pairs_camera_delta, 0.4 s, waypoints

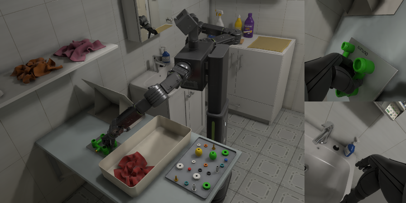R 326 -477 2147, 11 83 55, -60 -38 70, 81, tips 13 -10 103, 18 89 104, 3 90 105, -11 90 102, -24 88 86. L -247 270 1476, -2 94 34, 69 26 -68, 11, tips 14 -30 103, 20 -55 106, 4 -54 105, -8 -35 47, -18 -35 42. Base. Camera 1038, -11 -82 -55

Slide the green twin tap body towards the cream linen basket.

R: position x=+1 y=+0 z=-1 rotation rx=+0.1 ry=+0.0 rz=+0.0 thumb thumb_x=+0 thumb_y=+0 thumb_z=+0 | L: position x=+3 y=+2 z=-3 rotation rx=-0.3 ry=+0.2 rz=-0.3 grip=-11 thumb thumb_x=+3 thumb_y=-34 thumb_z=-21 index index_x=-4 index_y=+25 index_z=-11 middle middle_x=-1 middle_y=+23 middle_z=-12 ring ring_x=+0 ring_y=+0 ring_z=+0 little little_x=+0 little_y=+0 little_z=+0 | base forward=+0 left=+0 turn_left=+0.0
